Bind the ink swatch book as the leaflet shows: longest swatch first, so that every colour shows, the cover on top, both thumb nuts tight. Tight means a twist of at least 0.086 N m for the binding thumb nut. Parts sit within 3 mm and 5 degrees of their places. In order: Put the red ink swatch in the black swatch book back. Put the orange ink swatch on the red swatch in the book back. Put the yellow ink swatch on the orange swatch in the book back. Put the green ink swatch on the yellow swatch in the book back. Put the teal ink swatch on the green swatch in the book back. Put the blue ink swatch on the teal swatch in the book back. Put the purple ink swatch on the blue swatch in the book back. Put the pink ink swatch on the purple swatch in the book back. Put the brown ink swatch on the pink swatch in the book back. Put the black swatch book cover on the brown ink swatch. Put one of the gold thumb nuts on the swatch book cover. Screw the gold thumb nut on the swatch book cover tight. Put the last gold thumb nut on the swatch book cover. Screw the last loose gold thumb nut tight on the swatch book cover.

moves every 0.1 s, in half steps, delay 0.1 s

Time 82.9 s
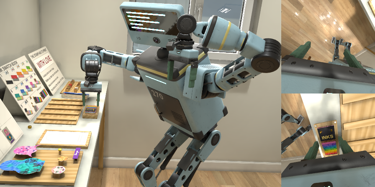C517 R437630626500600500402500480064e432573703 L537565508500600500444500583110e611532502

R485494621500434500500
R490500624500432500491
R497504626500432502500
R506506624500432502491
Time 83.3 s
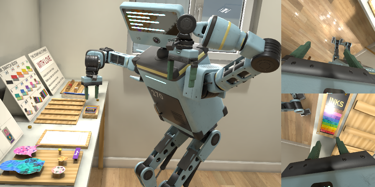C517 R434629652500600499423499436049e451579728 L537565508500600500444500583110e611532502

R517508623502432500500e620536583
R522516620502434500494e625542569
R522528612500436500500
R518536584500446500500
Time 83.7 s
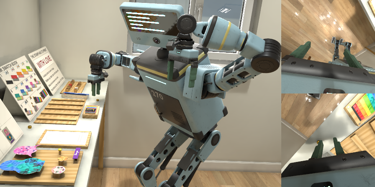C517 R438633677500600499462499407034e477587744 L537565508500600500444500583110e611532502

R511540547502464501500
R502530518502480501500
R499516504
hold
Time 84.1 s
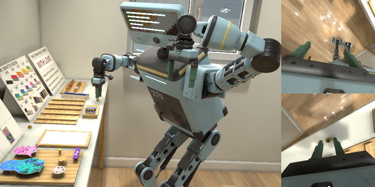C517 R440639684500600500480500402034e485587746 L537565508500600500444500583110e611532502

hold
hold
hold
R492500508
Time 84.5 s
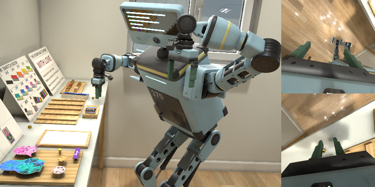C517 R439639684500600500479500402034e485587746 L537565508500600500444500583110e611532502

R482500519
R467500534e506508501
R459500543
R464500537
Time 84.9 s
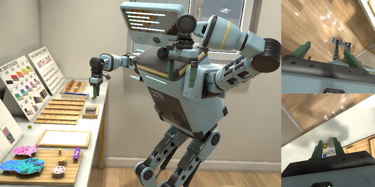C517 R433639690500600499479499402034e486588746 L537565508500600500444500583110e611532502

R475500526
R487500513
hold
hold
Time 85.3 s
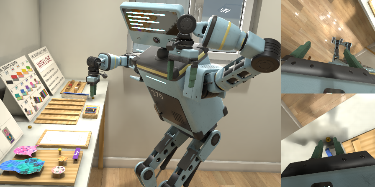C517 R430639694500600500479500402034e486588746 L537565508500600500444500583110e611532502

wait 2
R500502500
R500506500
R502510500
R500512500
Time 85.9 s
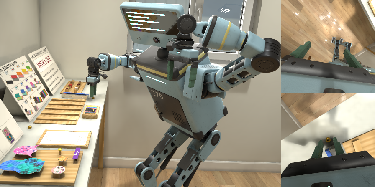C517 R430640693500600500479500402034e486587746 L537565508500600500444500583110e611532502

R500512500500500500490
R500512500
R500512500
R500512500
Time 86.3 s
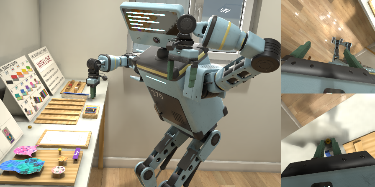C517 R430643693500600500479500402024e486587746 L537565508500600500444500583110e611532502

R500512500
R500512500
R500512500
R500500500
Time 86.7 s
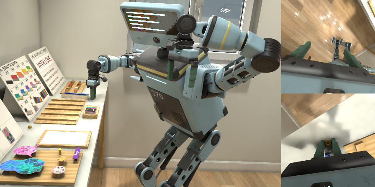C517 R430645693500600500479500402024e486587746 L537565508500600500444500583110e611532502

hold
hold
hold
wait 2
R500500500500500500487
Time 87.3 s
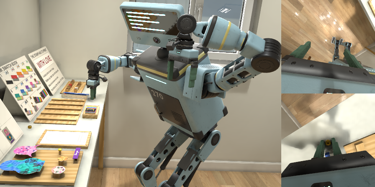C517 R430645693500600500479500402024e486587746 L537565508500600500444500583110e611532502

hold
hold
hold
hold
R500490500
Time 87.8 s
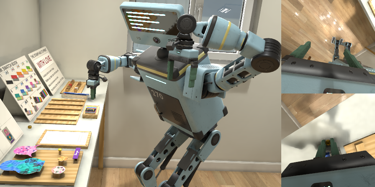C517 R430645693500600500479500402016e486587746 L537565508500600500444500583110e611532502

R500476500
R500458500
R500444498
R500444498e493506497
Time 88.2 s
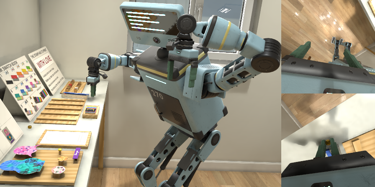C517 R430636693500600500479500402016e486586746 L537565508500600500444500583110e611532502

R500452500
R500470500
hold
hold
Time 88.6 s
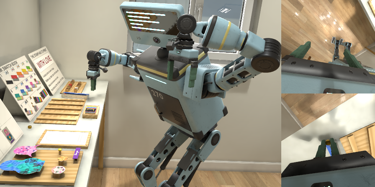C517 R430630693500600500479500402016e485587746 L537565508500600500444500583110e611532502

hold
hold
R501498485500498500500
R502498463
R502496432500494500500
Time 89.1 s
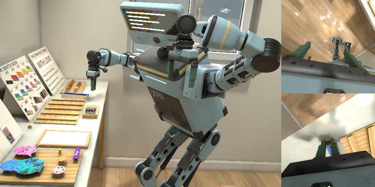C517 R430630691500600500480500402016e482586745 L537565508500600500444500583110e611532502

R504494404500490500500
R505492390500490500500
R506492384500490498500
R505492382498488499500
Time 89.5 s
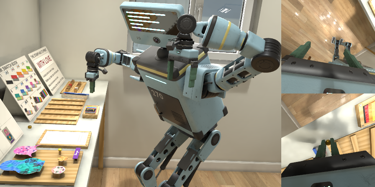C517 R431628671500600501486501401016e463581737 L537565508500600499444500583110e611532502

R505492382498488500500
R505492382498488500500
R505492382500490500500e410472404 Le498500500
R505492382500490500500e418466396
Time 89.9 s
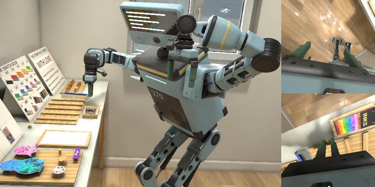C517 R432627645500600500495500400016e442576718 L537565508500600499444500583110e611532502

R506492384498488500500
R507496388498488500500
R504500396498490500500
R503508425500494500500
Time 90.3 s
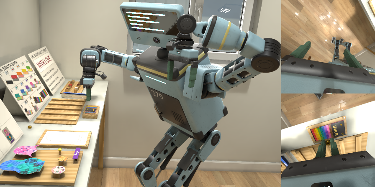C517 R434625621500600500503500400016e429571695 L537565508500600499444500583110e611532502

R501514459500496500500
R500512484
hold
R500500500
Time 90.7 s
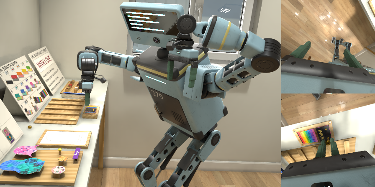C517 R434627612500600500506500400016e427572689 L537565508500600499444500583110e611532502

hold
hold
R498502500
R498506500
R498510500
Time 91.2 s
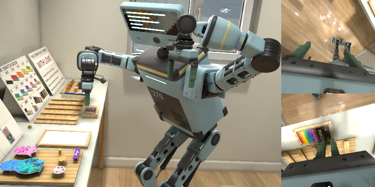C517 R434628612500600500506500400016e427572689 L537565508500600500444500583110e611532502

R498510500
R500510500
R500510500
R500510500
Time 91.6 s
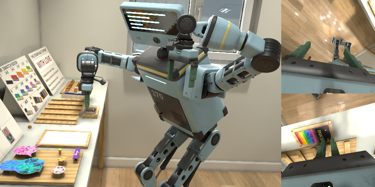C517 R434630612500600500506500400016e427573689 L537565508500600500444500583110e611532502

R500510500
R500510500
R500510500
R500510500
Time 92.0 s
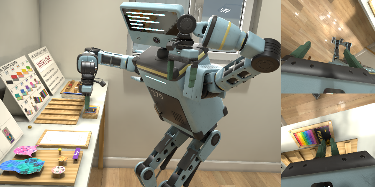C517 R434632612500600500506500400016e427574689 L537565508500600500444500583110e611532502

R500512500
R500512500e500496500
R500512500
R500510500
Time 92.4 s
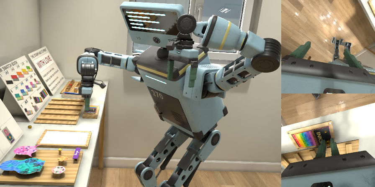C517 R434634613500600500506500400016e427574689 L537565508500600499444500583110e611532502

R500500500 L500500500
hold
hold
hold
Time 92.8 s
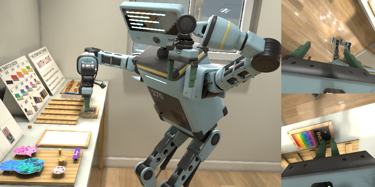C517 R434634612500600500506500400016e427574689 L537565508500600500444500583110e611532502

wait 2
R500500500500548500490
R500500502500596500500
R500500502500614498500e501498504
R500500502500616498500
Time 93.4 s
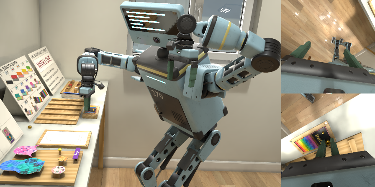C517 R434634613500600500462500408016e427574689 L537565508500600500444500583110e611532502

R500500500500616500500
R500500500500616500500e500494502
R500500502500616500500
R502500501500618500500
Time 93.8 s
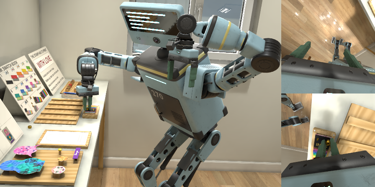C517 R434634613500600500405500468016e427573689 L537565508500600499444500583110e611532502

R502502501500618498500e500498502
R502502500500616498500
R502500500500616500500
R502500500502616500500
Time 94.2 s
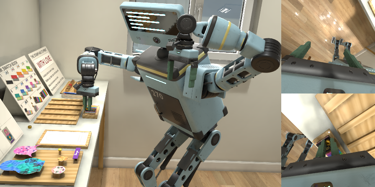C517 R434634613500600500415500552016e427573689 L537565508500600500444500583110e611532502

R502500500500616498500e500498500
R502500500500616498500
R502500500500616498500e500494500
R501500498500616498500
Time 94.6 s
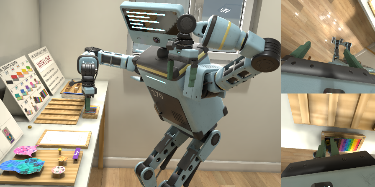C517 R434634613499600500484500599016e427573689 L537565508500600499444500583110e611532502

R501500498500618498500
R501500498500616498500e500496498
R501500498500616498500
R501500498500608498500
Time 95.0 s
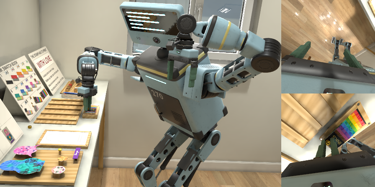C517 R434634612499600500565500576016e427572688 L537565508500600499444500583110e611532502

R501500498500570498500
hold
hold
hold
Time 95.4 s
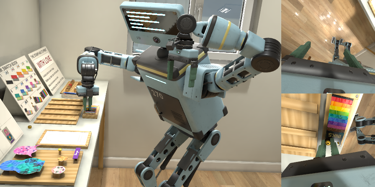C517 R434634612500600500590500543016e427573688 L537565508500600500444500583110e611532502

R500496500500454500514e500494502
R500494500500406500506
R500496500500388500500
R499500502500388500500e500500502
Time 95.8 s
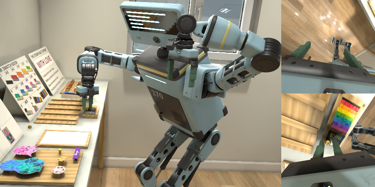C517 R434634612500600500563500578023e427573688 L537565508500600500444500583110e611532502

R498500500498388500500
R500498500498386500500
R500500500500386500500e500498498
R500500500500386500500
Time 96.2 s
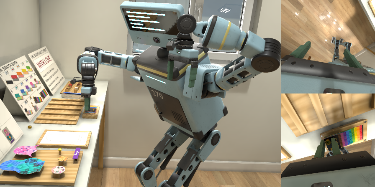C517 R434634613500600500484500599022e427573689 L537565508500600500444500583110e611532502

R500500500500386500500
R500500500500388500500
R500500500500388500500e500500498
R500500500498386500500
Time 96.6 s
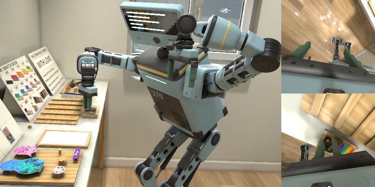C517 R434634613500600500416500554022e427573689 L537565508500600500444500583110e611532502

R500500500498388500500
R500500500500388502500e500500498
R500500500500386502500
R500500500500388500500
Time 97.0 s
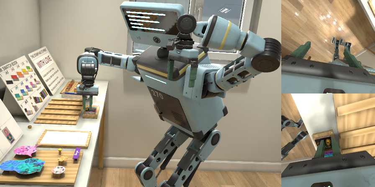C517 R434634613499600500404499473022e427574689 L537565508500600499444500583110e611532502

R500502500500388500500e500498500
R500500500500386500500
R500498500500386500500
R500500500500386500500
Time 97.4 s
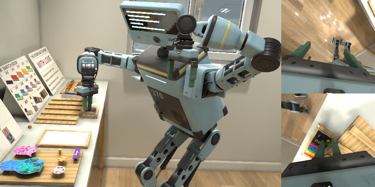C517 R434634613500600500456500410022e427574689 L537565508500600500444500583110e611532502

R500500500500388500500e500500498
R500500500500394500487
R500500500500434500500
R500500500500476500500
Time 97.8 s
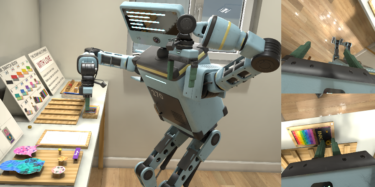C517 R434634612500600500531500405016e427575689 L537565508500600500444500583110e611532502

hold
R500500500500508500500
R500500500500548500500e500492502
R500500500500588500500
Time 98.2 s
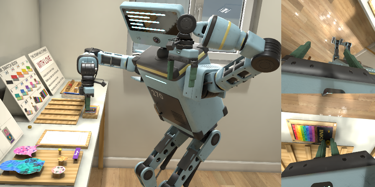C517 R434634613500600500530500404016e427574689 L537565508500600499444500583110e611532502

R500500500500608500500
R500500500500612500500
R500500500500614500500e500496500
R500500500500614500500
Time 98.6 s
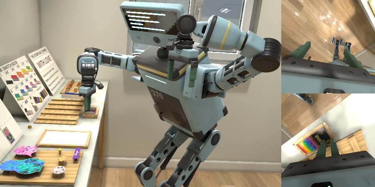C517 R434634612500600500453500412016e427574689 L537565508500600500444500583110e611532502

R500500500500612500500
R500500500500614498500e500498502
R500500500500614498500
R500500500500612500500
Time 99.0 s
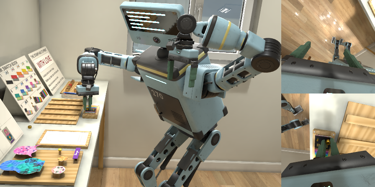C517 R434634613500600500403500477016e427574689 L537565508500600499444500583110e611532502

R500500500500612500500e500498500
R500500500500614500500
R500500500500614500500e500494500
R500500500500612500500
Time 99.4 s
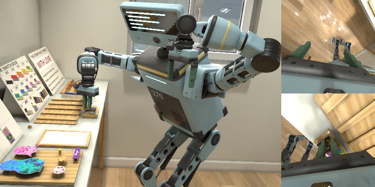C517 R434634613500600500418500557016e427573689 L537565508500600500444500583110e611532502

R500500500500612498500
R500500500500612498500e500496502
R500500500500614500500
R500500500500614500500
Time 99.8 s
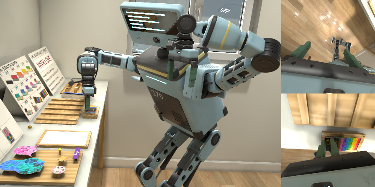C517 R434634613500600500487500599016e427572689 L537565508500600499444500583110e611532502

R500500500500614498500e500498500
R500500500500612498500
R500500500500612500500
R500500500500606500500e500496500
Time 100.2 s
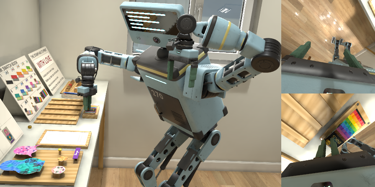C517 R434634613500600500565500576016e427573689 L537565508500600500444500583110e611532502

R500500500500566500500
R500500500500524500500
hold
hold
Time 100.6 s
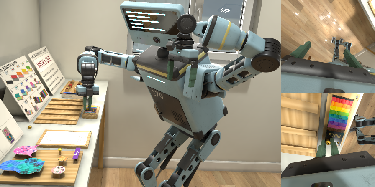C517 R434634613500600500590500544016e427572689 L537565508500600500444500583110e611532502

R500500500500454500515
R500500500500406500506
R500500500500388500500e500498498
R500500500500388500500
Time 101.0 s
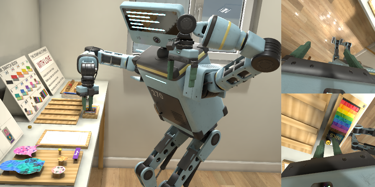C517 R434634613500600500562500578031e427572689 L537565508500600500444500583110e611532502

R500500500500388500500
R500500500500386500500
R500500500498386500500e500500502
R500500500498388500500
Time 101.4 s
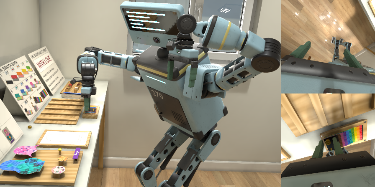C517 R434634612500600500483500599022e427573689 L537565508500600500444500583110e611532502

R500500500500388502500
R500500500500388502500e500500498
R500500500500388500500
R500500500500388500500
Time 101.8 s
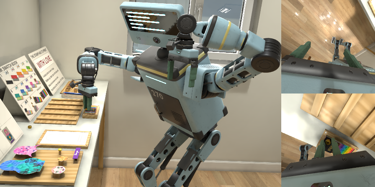C517 R434634612500600500416500554022e427573689 L537565508500600499444500583110e611532502

R500500500500388500500e500498500
R500500500500386500500
R500500500498386500500
R500502500500386500500
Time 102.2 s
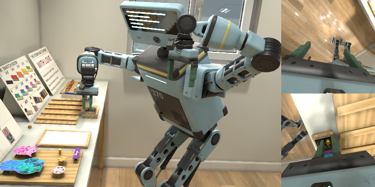C517 R434634612500600500404500473022e427574689 L537565508500600500444500583110e611532502

R500500500500388500500e500500498
R502500500500388500500
R500498500500388500500
R500500500500386500500e500500498
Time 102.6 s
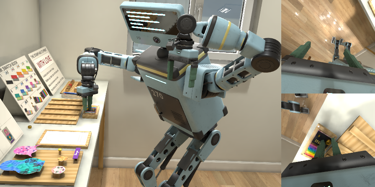C517 R434634612500600500455500411022e427574689 L537565508500600500444500583110e611532502

R500500500500386500500
R500500500498396500487
R500500500500434500500e500498500
R500500500500476500500
